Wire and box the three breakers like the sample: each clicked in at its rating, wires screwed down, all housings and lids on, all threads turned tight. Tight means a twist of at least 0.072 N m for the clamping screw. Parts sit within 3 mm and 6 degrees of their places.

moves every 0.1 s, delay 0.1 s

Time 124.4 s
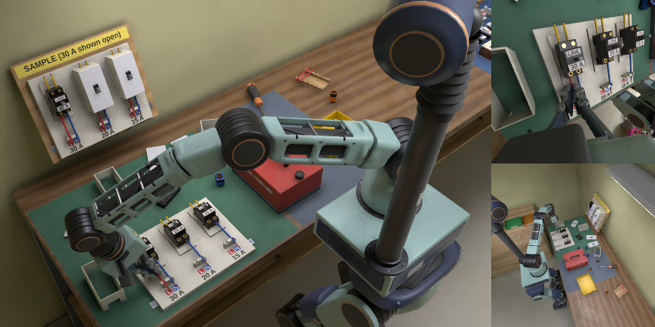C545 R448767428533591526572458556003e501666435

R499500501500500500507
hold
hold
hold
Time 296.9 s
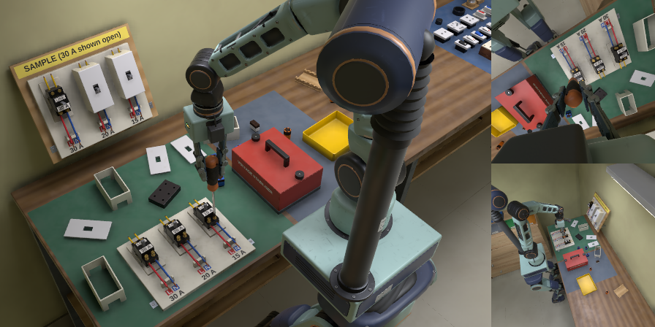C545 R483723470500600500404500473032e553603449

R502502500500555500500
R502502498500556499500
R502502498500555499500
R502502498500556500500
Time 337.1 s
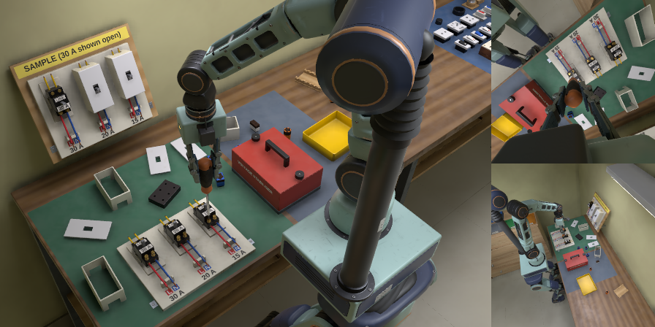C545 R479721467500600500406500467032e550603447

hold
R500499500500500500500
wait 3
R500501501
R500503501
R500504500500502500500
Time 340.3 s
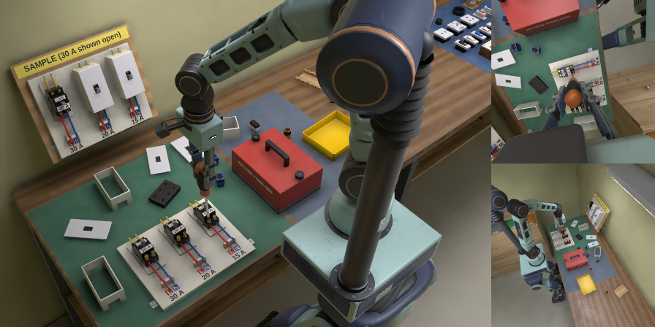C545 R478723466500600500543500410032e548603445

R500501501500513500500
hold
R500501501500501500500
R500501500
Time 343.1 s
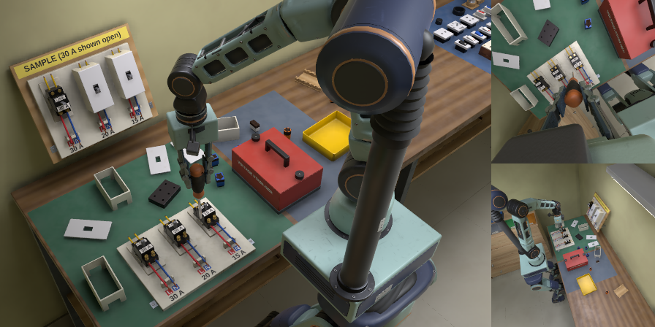C545 R475719461500600500589500545032e548603445

R497500497500443500500
R497500498499442500500
R496500498500443500500
R495500498500443500500
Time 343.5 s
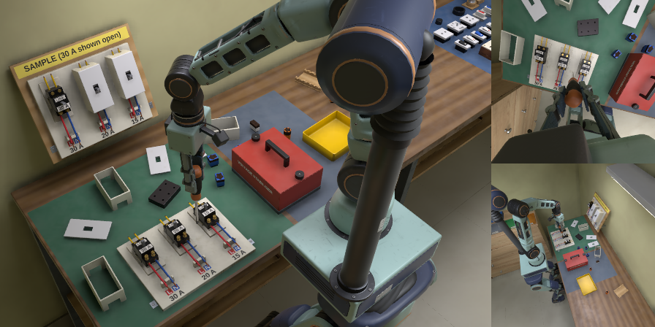C545 R473720460500600500524500597032e547604446

R495499498500443500500
R494500499500443500500
R494500499500443500500
R494500498500443500500
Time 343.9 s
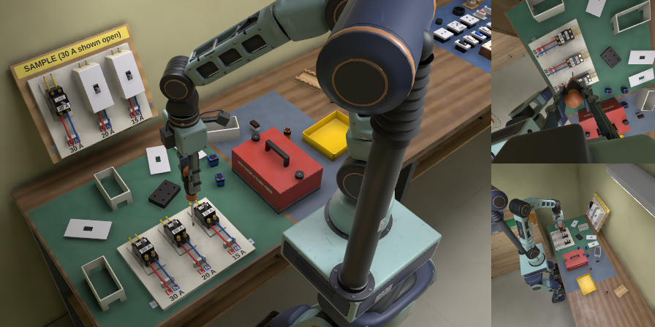C545 R471720459500600500443500582032e545604448

R493500497500442500500
R493500497500442500500
R492500497500443500500
R492500497500443500500
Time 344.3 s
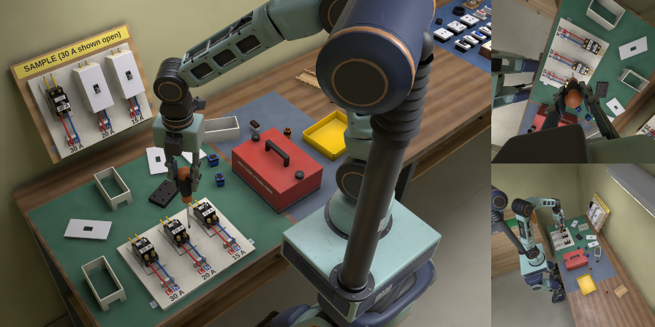C545 R467720458500600500400500499032e543605450

R492500496500442500500e494502503
R492500495499442500500e495502503
R493499495499447500500
R496499497500466501500
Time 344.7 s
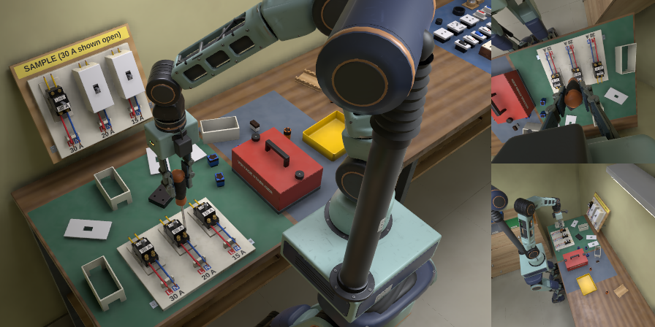C545 R464720456500600500434500425032e540606452

R499500499
R500500500500498500500
hold
hold
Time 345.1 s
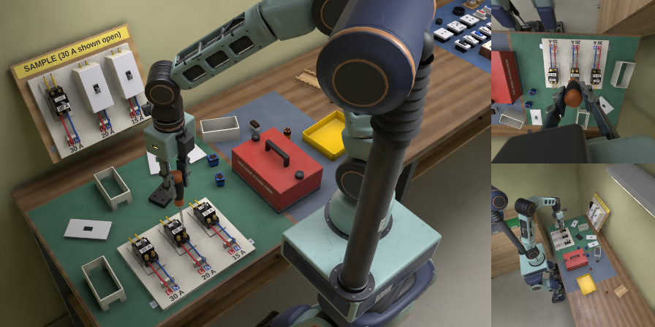C545 R464720455500600500443500418032e540606453

hold
R501503499
R501506499
R501507499500503500500
R501505500500508500500
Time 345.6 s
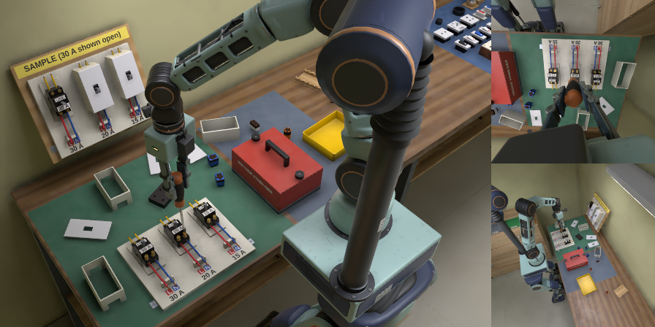C545 R464721455500600500442500419032e539606453

R501503501500524500500
R501503501500540500500
R502503501500549500500
R503503500500553500500
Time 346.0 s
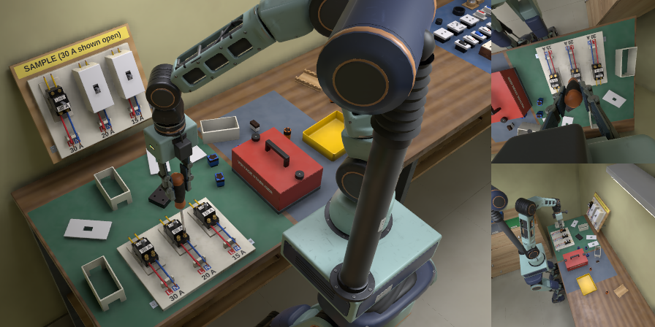C545 R464722455500600500413500450032e539606452

R503503500500555500500
R502503499501556500500
R502503499500555500500
R502503499500555500500
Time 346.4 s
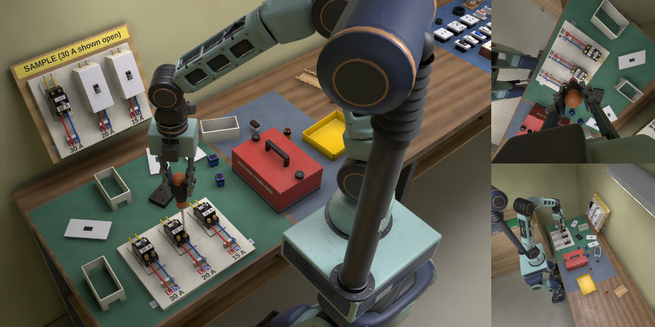C545 R465722455500600500404500528032e540606449

R502503498500556500500
R501503498500556500500
R501503498500556500500
R500503498500555500500
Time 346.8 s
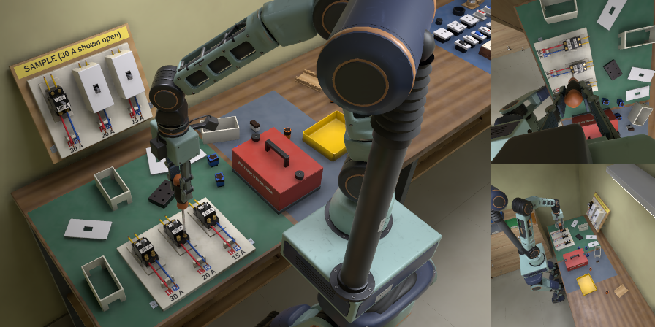C545 R466722455500600500447500585032e540605448

R500503497500555500500
R499503498500556500500
R499503498500556500500
R499503498500555500500
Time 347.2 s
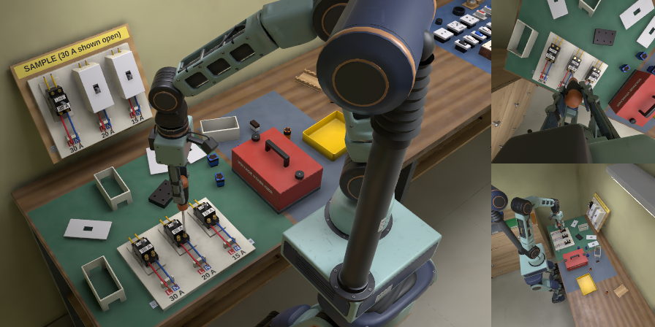C545 R466722453500600500535500594032e540605446

R498503499500555500500
R498503499500555500500
R498503500500556500500
R498503500500556501500
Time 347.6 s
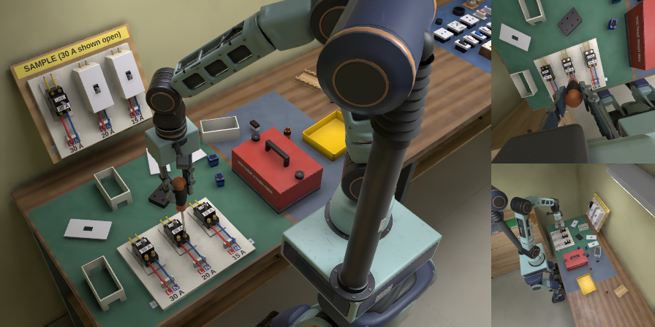C545 R465722453500600500592500539032e539606444

R498503500500555501500
R498503501500556500500
R498503501500555500500
R498503502500555501500
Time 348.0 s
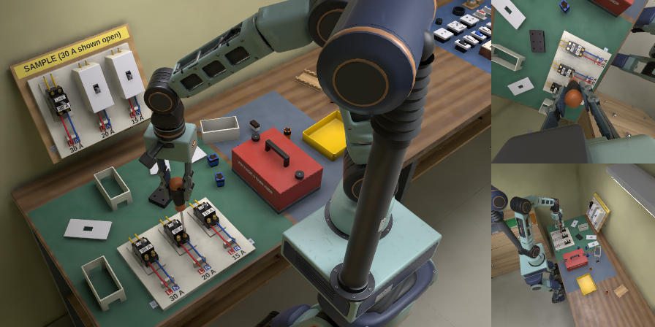C545 R464722453500600500591500459032e538606443

R499503502500555501500
R499503502500551500500
R499503501500533500500
hold
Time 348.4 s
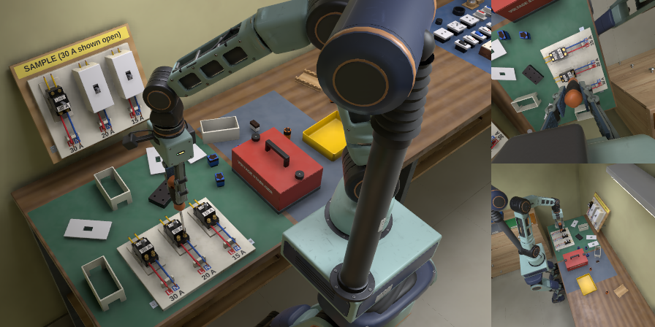C545 R464722454500600500539500408032e537606442

R500503500
hold
R500503500500501500500
hold
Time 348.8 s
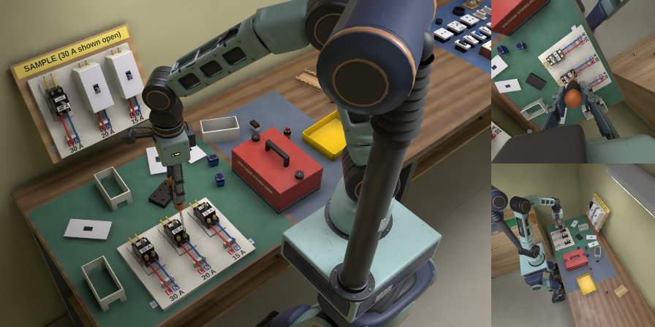C545 R464722454500600500534500406032e537606442

hold
R500499500500496500500
R501495499500490500500
R501494498500476500500
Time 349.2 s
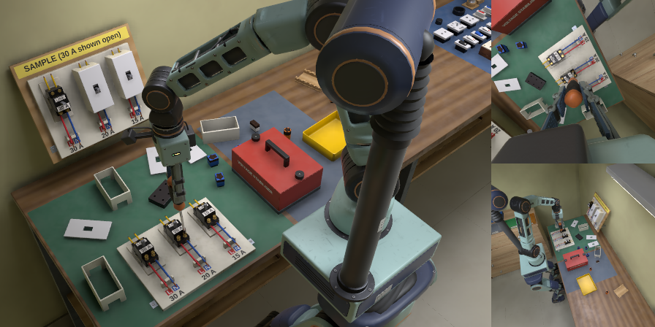C545 R464722454500600500538500407032e537606442

R501496498500462500500
R501499499500451500500
R501499499499444500500
R502499498499442500500
